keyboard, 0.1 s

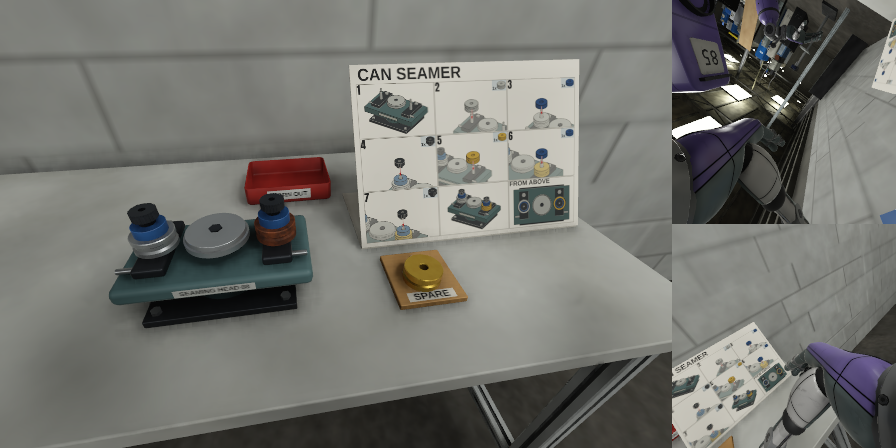R 394 115 188, -64 56 53, 66 4 75, 96, tips 15 -12 123, 21 106 124, 4 106 125, -13 107 122. L -135 -139 304, 33 -45 83, -89 15 43, 96, tips 15 12 123, 24 -105 124, 6 -106 125, -10 -40 66. Base. Camera 343, 0 59 81, 100 0 0

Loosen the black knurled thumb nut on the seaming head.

L> d1 f12 w20 k11 e3 l9
